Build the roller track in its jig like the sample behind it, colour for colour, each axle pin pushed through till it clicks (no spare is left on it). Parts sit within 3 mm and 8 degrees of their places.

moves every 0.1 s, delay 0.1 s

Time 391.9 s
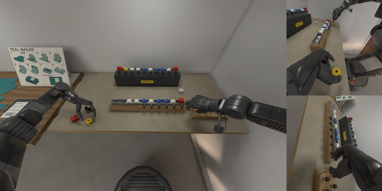C547 R574619335516593532418495557027t515526624i524568625m506568625r490540566l479539560e635552250 L416632329525569432406501467035t515488625i515418625m507457574r490460566l478461559e390583283 E500545

R544502507482514513500
R537504506485512512500
R528508504488509509500
R518510503491507507500
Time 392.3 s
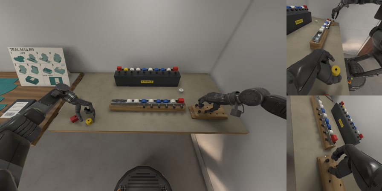C547 R592620337502600506431497573027t515526624i524568625m506568625r490540566l479539560e636551249 L415633329525567430406500467035t515488625i515418625m507457574r490460566l478461559e391583285 E500545

R509508501494504504500
R503504500
R500500499499501500500
L499499499
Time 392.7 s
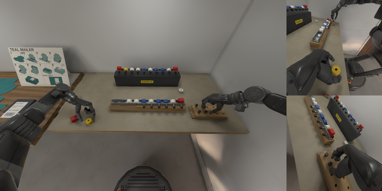C547 R597624338496600497436499577027t515526624i524568625m506568625r490540566l479539560e635552251 L415633329525567430406500467035t515488625i515418625m507457574r490460566l478461559e391583284 E500545

hold
R500500499t500502500i500497500m500497500 L499501499t500497500i500504500
R500505499t500503500i500495500m500495500 L499506499t500495500i500505500
R499511499t500503500e499499505 L499511498i500505500
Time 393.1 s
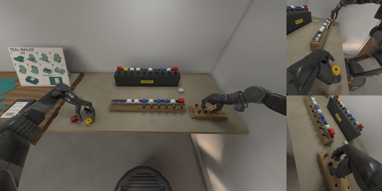C547 R597624338496600497437500577026t515526624i524567625m506568625r490540566l479539560e635552251 L415634329525567430406500467034t515487625i515419625m507457574r490460566l478461559e391583285 E500545

R499512500t500503501i500495500m500495500 L499513498t500496500i500505500
R499508500t500503501i500495500m500495500 L499512499t500496500i500505500
R499504499t500504500i500495500m500495500 L500509500t500496500i500505500
Rt500506500i500495500m500495500 L500505499t500496500i500505500
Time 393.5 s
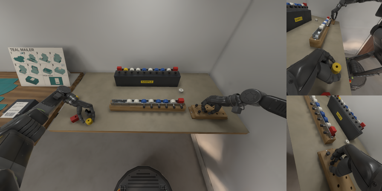C547 R596628338496600497437500577016t515530625i524561625m506561625r490540566l479539560e635552253 L415639329525567430406500467025t515482625i515426625m507457574r490460566l478461559e393585286 E500545

Rt500505500m500496500 L499501499500499500500t500496500i500505500
R500499499t500501500i500499500m500499500 L499500499t500495500i500505500
Rt501507497i499497498m500497498r500500499l500500499 Lt499499500i500501500
R500498499t502514494i498493497m500494496r500500497l501500497 Lt500492498i501508498m500500499r500500499l501500499
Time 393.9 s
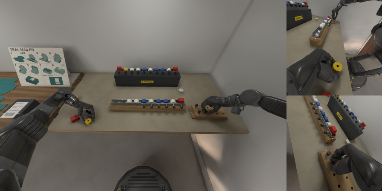C547 R596628338496600497437500577009t515533625i524557626m506558626r490540566l479539560e635552253 L415640329525567430406500466019t515478625i515431626m507457574r490460566l478461559e394585286 E500545

R499494499t502519493i498491497m500492496 Lt501485496i502515496m500500497r500500497l501500497
R499489499t502517494r500500497l501500497 L500499499t502481495i503518495
R500484500r500500497 L500496499m500500497r500500497l501500497
R500480500r500500497l500500498 L500492499t501482495i503519494m500500497r500500497
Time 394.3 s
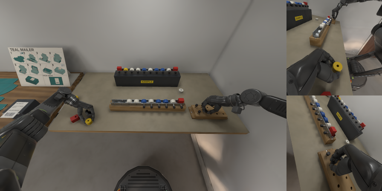C547 R596627338496600497437500577006t515535624i524556625m506557625r490540563l479539557e635552252 L415640329525567430406500466017t515476624i515432625m507457571r490460563l479461557e394585286 E500545

R500476499r500500497l500500498 L500487499m500500497l500500498
R498474498501499499500 L500483500501501500500m500500497r500500497l500500498
R493473497504496497500r500501497l500501498 L503479501506502501500
R486474496508493494500 L507476502512503501500i502518495m500500497r500499497l500499498e478488485
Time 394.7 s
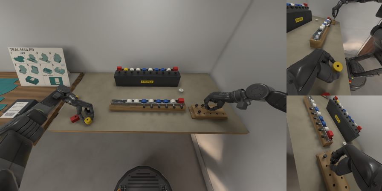C547 R596618338496600497436500577006t515535624i524556625m506557625r490540560l479539554e635551250 L415636329525567430406500466017t515476624i516432625m507457568r490460560l479461554e392584285 E500545

R472476493512490491500 L515473505518503502500
R460480490515489489500r499501498l500501498 L525471509523504503500
R449485489517487488500 L535470514528506505500m500499498r500499499l500499499
R443491488518485487500 L541471517531507505500
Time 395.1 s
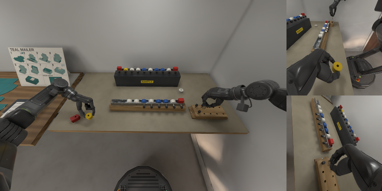C547 R587609336507599512428497569006t515535624i524556625m506557625r490541557l479541552e636550247 L420627332519582446404504471016t515476624i515432625m507457565r490459557l479460552e383579278 E500545

R440496488519484486500r500502499l500501500e496497519 L545474519532507505500
R439500489520484486500e493497528 L547478520533507505500t502482496m500499499r499499499l500499499
R440502490520485486500 L548482521534507505500
R440505490520485486500 L548485521534507505500
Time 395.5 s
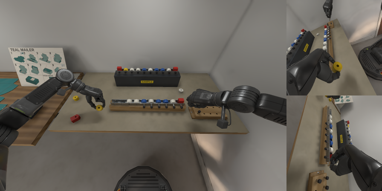C547 R565607333519590539414496551006t515535624i524556625m506557625r490543556l478542551e635549253 L437618341508598484402506483017t515476624i515432625m507455563r490458557l478459551e381577277 E500545

R441506491520485487500 L546490520532507504500
R441508491520484487500 L544495519530506504500
R442510492520485487500 L537502516526505504500e508507506
R442511494520485486500e455525558 L531506512522505503500
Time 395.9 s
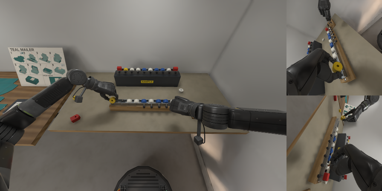C547 R541609330524572565405502532006t515535624i524556625m506557625r490543556l478542551e627554272 L455613351502596527400504495017t516476624i515432625m507455562r490458556l478458551e384579279 E500545

R442512495520485486500e450528553 L519510507517504502500
R442514495520484486500e445528546 L511512503512503502500
R443516496520484486500e443528539 L503508501507501501500
R445518499519485487500e444525532
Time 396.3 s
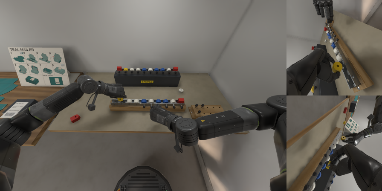C547 R518614328519547586402514514006t515535624i524556625m506557625r490543556l478542551e607565293 L464617355500587550400500501017t516476624i515432625m507455562r490458556l478458551e386582280 E500545

R450520502518486487500e448522524 L500500499
R455521506517486488500e453517517
R465521509515488490500
R475520511512490492500
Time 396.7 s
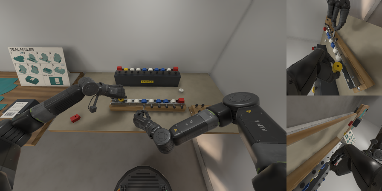C547 R497621330507521597405530501006t515535624i524556625m506557625r490543556l478542551e586574304 L465618356501586552400500501017t516476624i515432625m507455562r490458556l478458551e386582279 E500545

R485517512509492493500
R493512511507494495500
R498507507
Rt501515495i498491496
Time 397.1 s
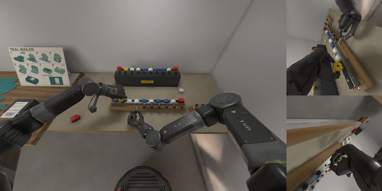C547 R489627335498507600408540495006t515535624i524556625m506557625r490543556l478542551e579577306 L465618356501586552400500501017t516476624i515432625m507455562r490458556l478458551e386582279 E500545

hold
hold
R501498499500500500500
hold
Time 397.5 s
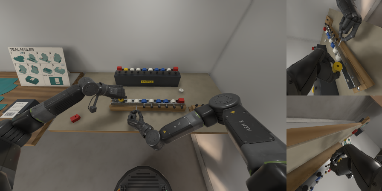C547 R489628335497506600409540494006t514535624i523556625m506557625r490543556l478542551e579577305 L465618356501586552400500501017t516476624i515432625m507455562r490458556l478458551e386582279 E500545

R502499501 L501499499t500482495r500499500
R503500502 L501501499499498501500
R503500504 L501503499
R502499505 L502504500501499501500
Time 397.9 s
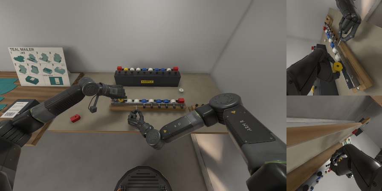C547 R489628336497506600409541494006t514535624i523556625m506557625r490543556l478542551e579577305 L465618355499586551400500499017t515476624i515432625m507455562r490457556l478458551e386582279 E500545

R501499505t503516495i499492497m499492496 L501505500503500500500
R500499505 L501505498505500500500
R500499505 L500505497507500500500
R500498505 L501505496508500500500
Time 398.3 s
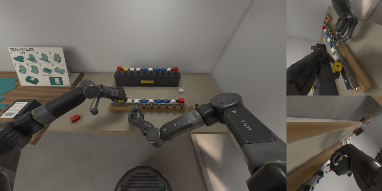C547 R489628339497506600409541494005t514535624i524556625m506556624r490543556l478542551e580577305 L465620356499584555400499499017t515476624i515432625m507455562r490457556l478458551e386584278 E500545

R501499504 L501506496508500500500
R501499504e498496502 L501505497506500500500
R501499504 L501505497505500500500
R501499503 L501505497505500500500
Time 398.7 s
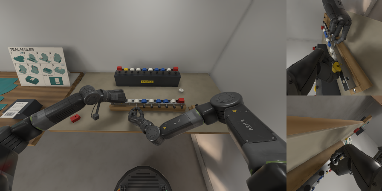C547 R489628341497506600409541495005t515536624i524556625m506556624r490543556l478542551e579576306 L465623355499578562400500499017t515476624i515432625m507455562r490457556l478458551e385586275 E500545

R501500503 L501506497
R501499504 L501505498503500500500
R501499505
R501499505
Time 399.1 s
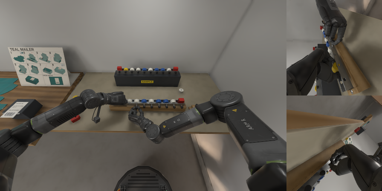C547 R489628342497506600409541494005t515536624i524556625m506556624r490543556l478542551e579575306 L465625355499575566400500499017t515476624i515432625m507455562r490457556l478458551e384587273 E500545

R501499506
R501498507
R502498507
hold
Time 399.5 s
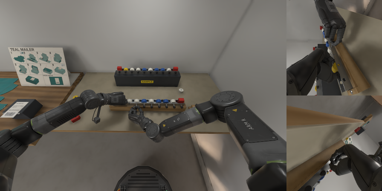C547 R489628344496506600409540494005t515536624i524556625m505556624r490543556l478542551e579575307 L465625355499575566400500499017t514476624i515432625m507455562r490457556l478458551e384587273 E500545

Rm500494498 Lt503482495
hold
hold
hold
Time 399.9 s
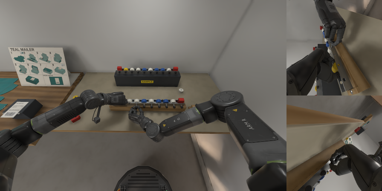C547 R489628344496506600409540494005t515536624i524556625m506556624r490543556l478542551e579575307 L465625355499575566400500499017t515476624i515432625m507455562r490457556l478458551e384587273 E500545

R502499507
R502499508
R501499506
hold
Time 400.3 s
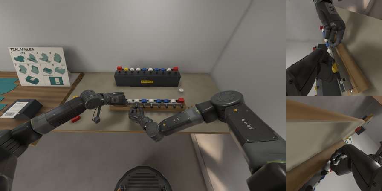C547 R489628345496506600409540494005t515536624i525556625m506556624r490543556l478542551e580575306 L465625355499575566400500499017t515476624i515432625m507455562r490457556l478458551e384587273 E500545

hold
R502499501t501508498i498496499m500497499 L500500499t501491498i501510498
R502499499t500499500i500499500m500499500 Lt501500500i500501500
R501499499i500501500m500501500 L501500499t500501500i500499500
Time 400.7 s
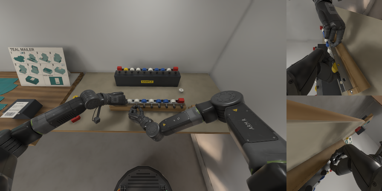C547 R489628345496506600409540494006t515535624i524557625m506557625r490543556l478542551e579575306 L465625355499575566400500499018t515476624i514432625m507455562r490457556l478458551e384587273 E500545

R501499499t500498500m500501500 Lt500501500i500499500
R501499498t500498500i500502500m500502500 L501495499t500501500i500498500
R501499496t500498500i500503500m500503500 L501491499t500502500i500497500
R501499492t500493500i500510500m500510500r500498504l501498502 L501485500t500508500i500491500m500501504r500501502l500502503
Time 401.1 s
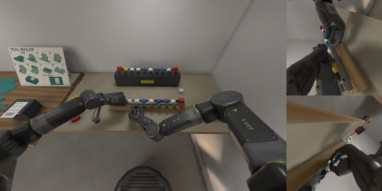C547 R489628344497506600409541495011t515533624i525559625m506559625r490543556l478542551e580575306 L465625354499575566400500499021t515478624i514429625m507455562r490457556l478458551e384587273 E500545

R501499487l500499503 L500482499500499500500m500502507r500502506l500501503
R501499483i499506500r500498507l501498505e498502500 L496483498498496497500t500505500m500502507r500500505l501502506
R502498481m501502500l500499504 L491487496497491493500i501498500m499500506r500501503l501500503
R507496482497503503500r500500504 L482491494495486489500m499500505r500500502l500500503
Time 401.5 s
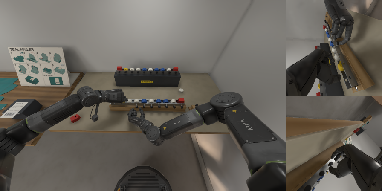C547 R489628339497506600409541494026t514527624i524568625m506568625r490541562l478540556e579576306 L463619354499576565400502495032t515486624i514421625m507457570r490458561l478460556e383585273 E500545

R516494484493506505500r500500502l500500502 L475495492494482487500r500500502l500500502
R528491489489509508500r500500502 L469497490493478484500m500500502r500500502
R537488494487510510500l501500502e535490488 L466500489492475482500r500500502
R546486500484513512500e543483484 L464501488491474481500r500500502l501500501
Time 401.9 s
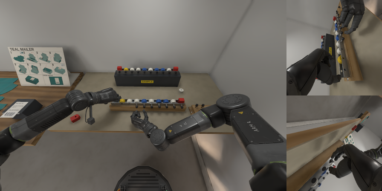C547 R497626334504517598406533498027t514526624i524568625m507568625r490541565l478540558e585576304 L453618351498582557407520469032t515486624i515421626m506457574r490459564l478460558e378585264 E500545

R552484503482514513500e549478479 L463502488491473480500
R555485505481515514500e552476473 L463504488491473480500r500501501l500501501
R557485507481516514500e553474467 L463505488491473480500r500501501l500501501
R557485509481516514500e549471463 L463504489491474481500
